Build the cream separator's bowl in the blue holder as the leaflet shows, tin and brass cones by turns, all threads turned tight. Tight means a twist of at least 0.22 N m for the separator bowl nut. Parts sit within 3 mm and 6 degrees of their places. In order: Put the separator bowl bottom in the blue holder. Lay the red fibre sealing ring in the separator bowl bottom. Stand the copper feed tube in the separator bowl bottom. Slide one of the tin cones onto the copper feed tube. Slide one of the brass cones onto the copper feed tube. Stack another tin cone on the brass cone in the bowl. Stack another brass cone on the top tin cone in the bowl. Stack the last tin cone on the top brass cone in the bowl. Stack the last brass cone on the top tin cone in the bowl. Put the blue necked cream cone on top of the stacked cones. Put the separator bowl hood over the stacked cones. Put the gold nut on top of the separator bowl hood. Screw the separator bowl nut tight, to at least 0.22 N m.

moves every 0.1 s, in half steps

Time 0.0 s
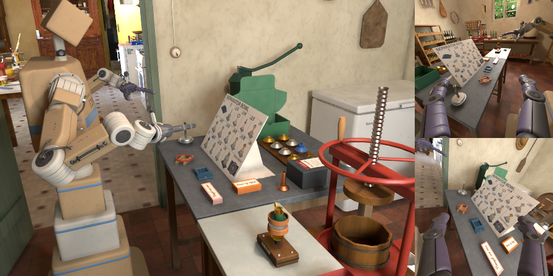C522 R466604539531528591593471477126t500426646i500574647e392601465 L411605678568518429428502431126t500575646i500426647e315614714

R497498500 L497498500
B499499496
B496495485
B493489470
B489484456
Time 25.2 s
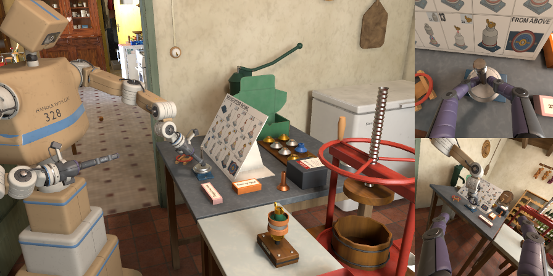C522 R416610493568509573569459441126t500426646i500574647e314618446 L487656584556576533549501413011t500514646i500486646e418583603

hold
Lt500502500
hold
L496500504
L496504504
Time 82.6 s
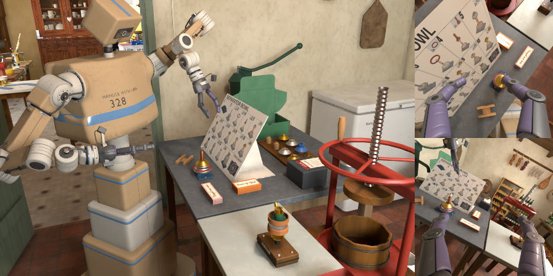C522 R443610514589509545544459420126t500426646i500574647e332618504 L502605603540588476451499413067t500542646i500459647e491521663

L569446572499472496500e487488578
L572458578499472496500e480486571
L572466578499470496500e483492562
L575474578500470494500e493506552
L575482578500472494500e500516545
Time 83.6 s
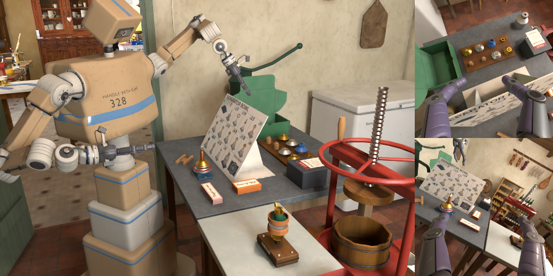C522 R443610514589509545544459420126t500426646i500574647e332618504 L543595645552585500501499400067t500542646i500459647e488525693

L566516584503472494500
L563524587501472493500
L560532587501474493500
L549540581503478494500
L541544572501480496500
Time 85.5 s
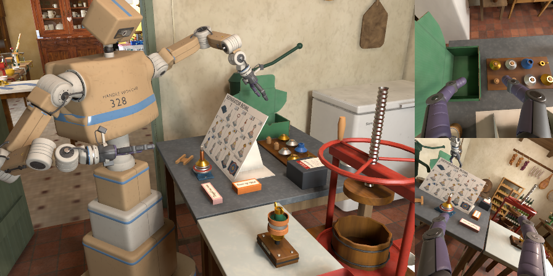C522 R443610514589509545544459420126t500426646i500574647e332618504 L562609674554583517530500405067t500542646i500459647e492539702

hold
B499500496
B497499484
B493498466
B489498450
B487498439
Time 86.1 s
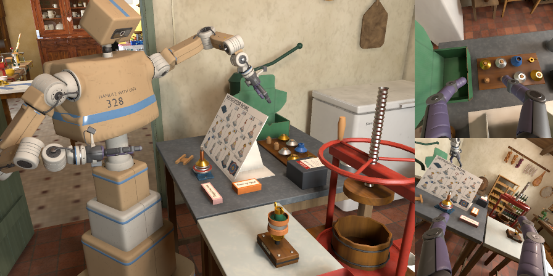C522 R432610511592509537537459417126t500426646i500574647e320618511 L565609660555583512522500402067t500542646i500459647e497539694

B486497433
B486497432
B487498437
B489498450
B492498463
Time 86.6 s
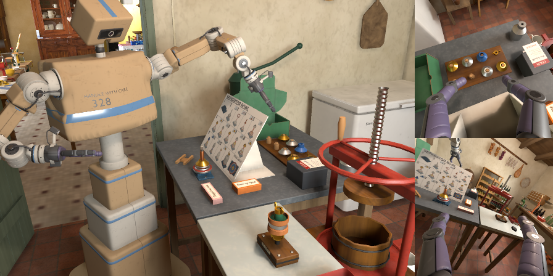C522 R403610507598509516518459411126t500426646i500574647e294618532 L565609623556583500500500400067t500542646i500459647e507539671

B496499481
hold
hold
hold
hold
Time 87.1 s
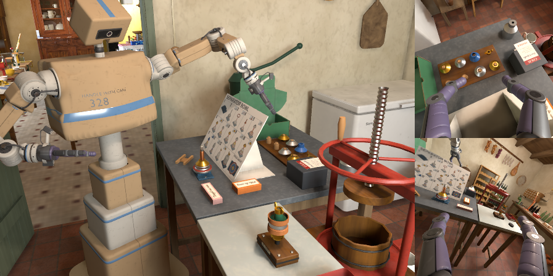C522 R399610507599509512515459410126t500426646i500574647e290618536 L565610618556583498496500400067t500542646i500459647e508539667

hold
hold
hold
L506508509
L514520517500502500500e508530514
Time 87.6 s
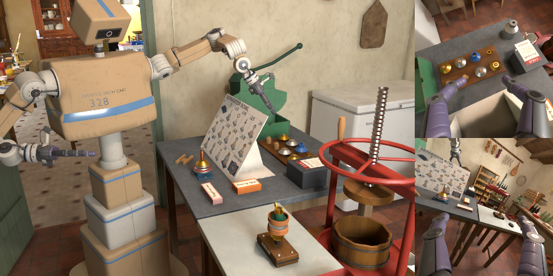C522 R399610507599509512515459410126t500426646i500574647e290618536 L566611619556583498496500400067t500542646i500459647e508539668

L530540533e511550526
L542558545500504500500e511564534
L549568553499504501500e508570537
L551572557499506501500e504568535
L553576560500506500500e501558527
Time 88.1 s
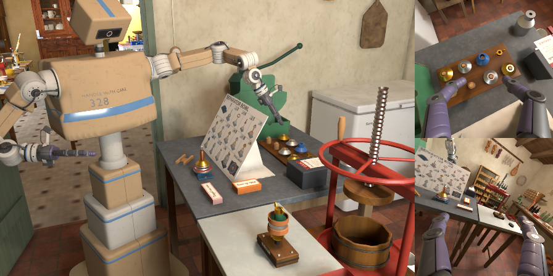C522 R399610507599509512515459410126t500426646i500574647e290617536 L578628631554584496493500400067t500542646i500459647e511555676

L553574560500506500500
L555574558500504500500
L552572555500504500500
L546566550500506500500
L541556541
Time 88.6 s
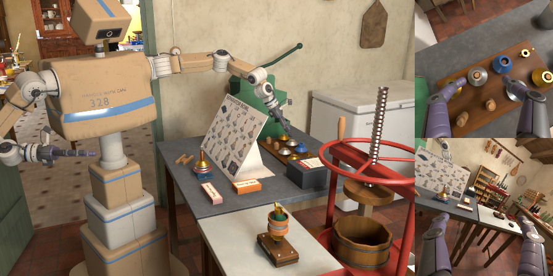C522 R399610507599509512515459410126t500426646i500574647e290618536 L592647645553585494489500401067t500542646i500459647e512564676

L527538530
L514520517499502499500
L507508507
L503502503
hold
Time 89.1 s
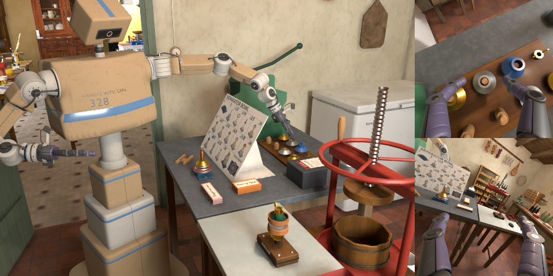C522 R399610508599509512515459410126t500426646i500574647e290618536 L596652648553584493488500401067t500542646i500459647e513568673

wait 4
L496496499
hold
hold
hold
L497506500
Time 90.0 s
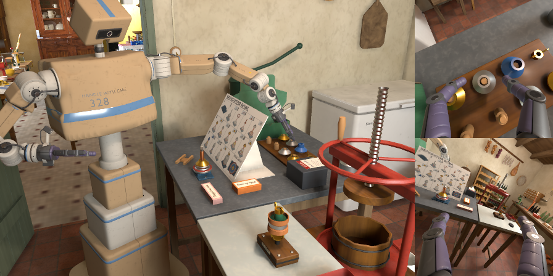C522 R399610507599509512515459410126t500426646i500574647e291618536 L596652648553584493488500401067t500542646i500459647e513568673

L494520500
L494534500
L496538501
L497532500
L497522500
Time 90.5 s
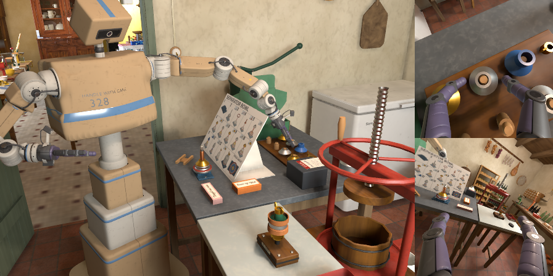C522 R399610507599509512515459410126t500426646i500574647e290618536 L595661648553584493488500401067t500542646i500459647e513572670

L497510500
hold
L497496500
Lt500494500i500506500
Lt500498500i500502500
Lt500495499i500508499
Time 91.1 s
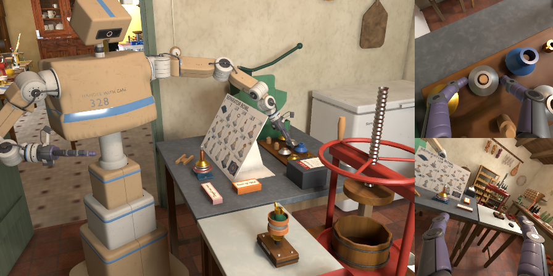C522 R399610507599509512515459410126t500426646i500574647e290618536 L595663648553584493488500401061t500539646i500461647e513574669

Lt500495500i500505500
Li500505500
Lt500499500i500500501
Lt500497499i500507499
Lt500493498i500514497
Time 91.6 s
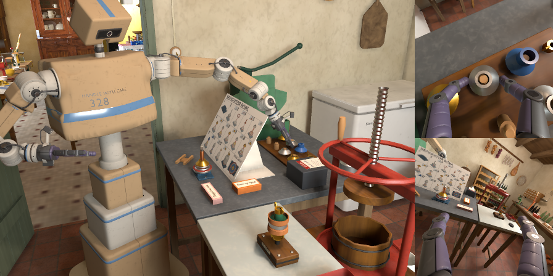C522 R399610507599509512515459410126t500426646i500574647e290618536 L595663648553584493488500401054t500536646i500465647e513574669

L497494500t500489498i500519496
L497482500i500516496
L493462499500502500500t500488498i500517497
L484436493500504500500
L473412487500506500500
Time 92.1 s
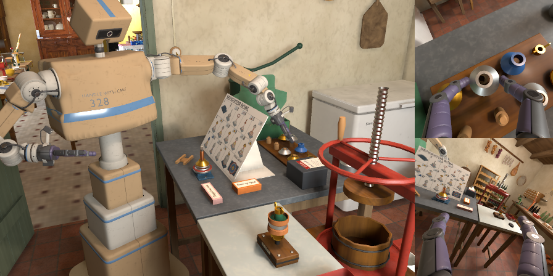C522 R399610507599509512515459410126t500426646i500574647e290618536 L594653647553584492486500401052t500535646i500467646e512569673

L463400477500508500500
L455398469500510500500
L451400462500510500500
L448402456500510500500
L445408453500510500500
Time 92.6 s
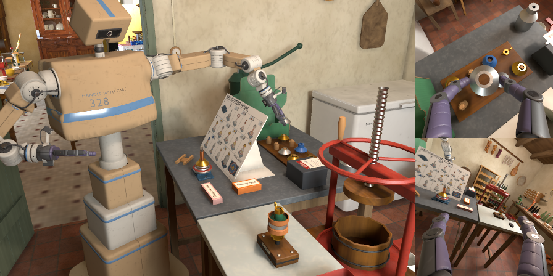C522 R399610508599509512515459410126t500426646i500574647e291618536 L583631639553584488478500402052t500535646i500467646e508561685

L444410452501510501500
L441410449501510501500
L439412445500510500500
L437416445500508500500
L434420442501508501500e503446469
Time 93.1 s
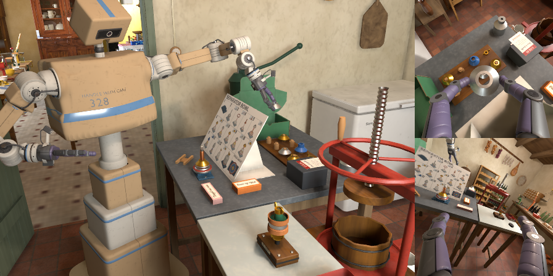C522 R399610507599509512515459410126t500426646i500574647e291618536 L567607624553583483469500405052t500535646i500467646e508555683

L430428440501510501500e497432469
L425434439500510500500e490424467
L420444436499508501500e487424462
L414456433500506503500e483422455
L411478433500506503500e483430449
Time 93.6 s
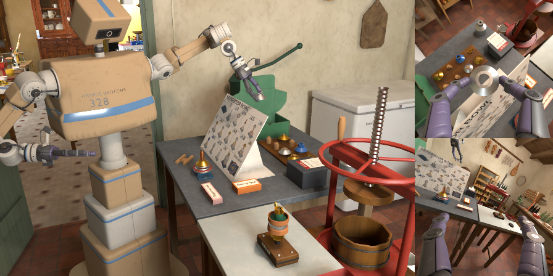C522 R399610507599509512515459410126t500426646i500574647e291618536 L547593607551583479462500408052t500535646i500467646e505537675

L407498434e486444441
L407518440e488452433
L404534446e485454425
L407548457500498503500e486466418
L410560466500496503500e489480407
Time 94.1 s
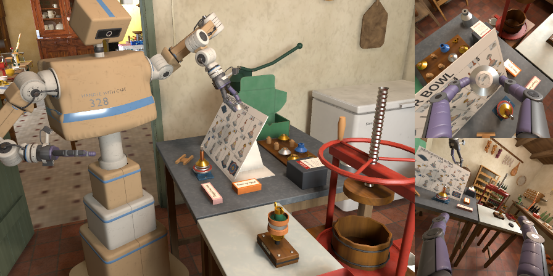C522 R399610507599509512515459410126t500426646i500574647e291617536 L523601593551583479462500408052t500535646i500467646e501524657

L414570473500494503500e489494398
L418576480500492503500e486504390
L422582487500490503500e482516383
L431584490500490503500e477526380
L441584491500492503500e467530387
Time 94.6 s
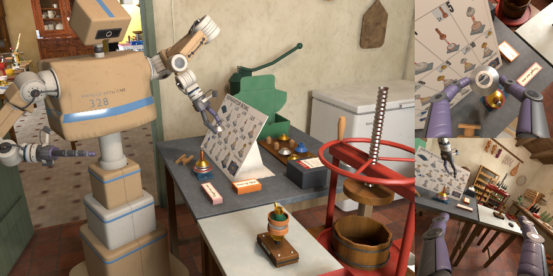C522 R399610507599509512515459410126t500426646i500574647e291618536 L503622589552584483469500405052t500535646i500467646e496525627

L455576494500494503500e465534405
L472556500499496501500e479532436
L486536503499496501500
L494518503
L497506503
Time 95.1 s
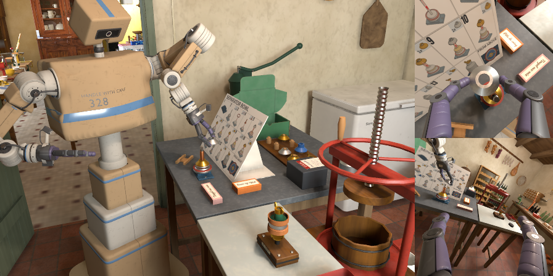C522 R399610507599509512515459410126t500426646i500574647e291618536 L498634588552584485472500404052t500535646i500467646e490532611

hold
hold
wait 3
L501500504
L503500506
hold
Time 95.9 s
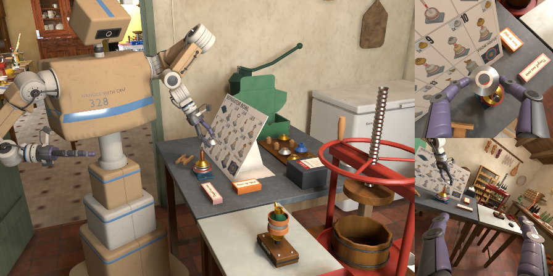C522 R399610507599509512515459410126t500426646i500574647e290618536 L498634588551584485472500404052t500535646i500467646e490533611

hold
hold
L487498499
L472500494
L455502491
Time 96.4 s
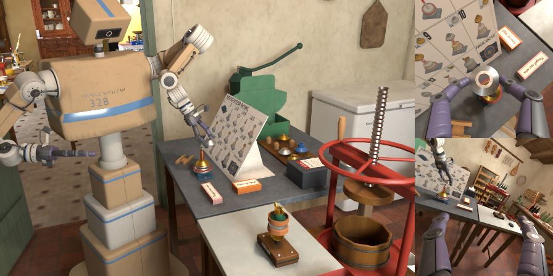C522 R399610507599509512515459410126t500426646i500574647e290618536 L494634587551584485472500404052t500535646i500467646e488533609

L448508490499500499500
L462524493
L480542497
L496550501
L500548503
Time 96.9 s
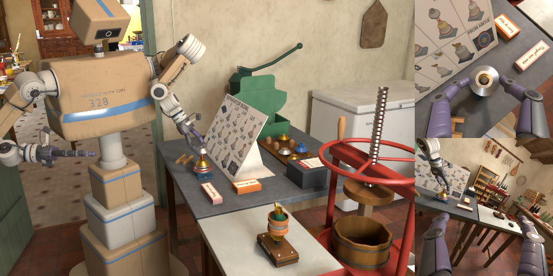C522 R399610507599509512515459410126t500426646i500574647e291618536 L487644585552584485472500404052t500535646i500467646e481541598

L499548504
L499550504e494546480
L500542503e493540484
L500530503
L500514503
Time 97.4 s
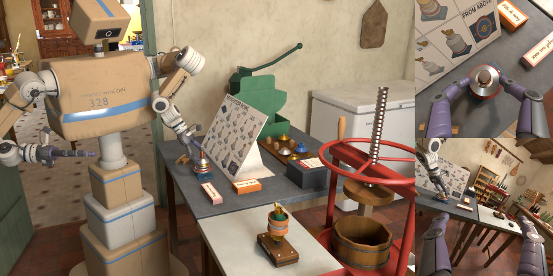C522 R398610507599509512515459410126t500426646i500574647e291617536 L487655585552584485472500404052t500535646i500467646e480552593

L500504503
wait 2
Lt500494499i500509498
L500498503t500501500i500501500
Lt500502500i500498500
Lt500504500i500496500
Lt500503500i500496500
hold
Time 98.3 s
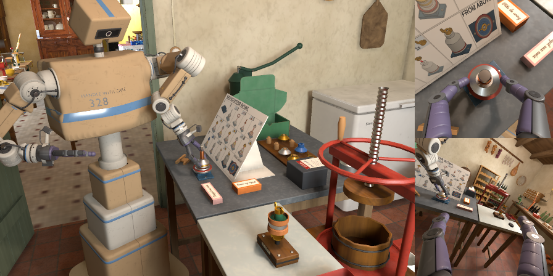C522 R399610507599509512515459410126t500426646i500574647e291617536 L487655585552584484472499404060t500540646i500463646e480553593

Li500497500
hold
L501490504t500502500i500497500
L504476504i500497500
L516454504500502497500
L533430504500504497500
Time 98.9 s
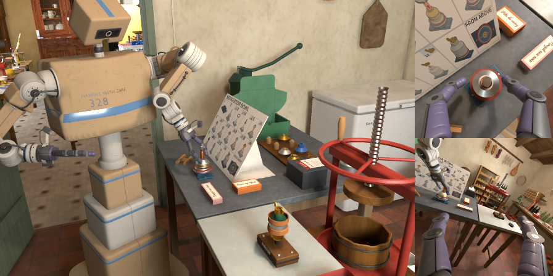C522 R399610507599509512515459410126t500426646i500574647e291617536 L489648586553583484471500404066t500542646i500459646e481548595

L547412507500506497500
L557406509497506497500
L564406510499506496500
L565406509499504496500
L565406509500504497500e529440615
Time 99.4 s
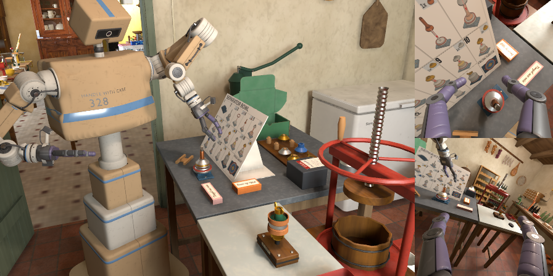C522 R399610507599508512515459410126t500426646i500574647e291617536 L505624587554582480466500406067t500542646i500459646e493528619

L565410509500506497500e523452615
L571410512499506496500e519468613
L575412516499504496500
L578416522499504496500
L580424524
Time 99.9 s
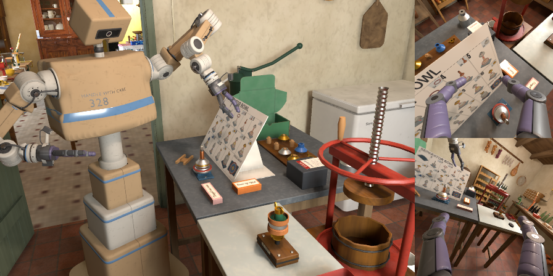C522 R399610507599509512515459410126t500426646i500574647e290618536 L524602590555580477462499407067t500542646i500459646e498520648

L588434532
L590448540500500497500e521534572
L593468551e521542567
L592492561501496499500e518544558
L586512567501494499500e521556552
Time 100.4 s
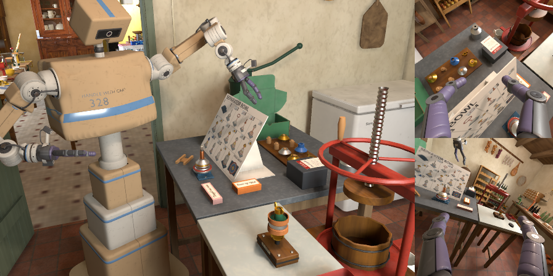C522 R399610507599509512515459410126t500426646i500574647e291618536 L549594602555581478463499407067t500542646i500459646e503528668

L577528573500492500500e522566551
L568540577500492500500e518570550
L562550580501492501500e511568548
L553556579501492501500e507570544
L549558578501490501500e503564540
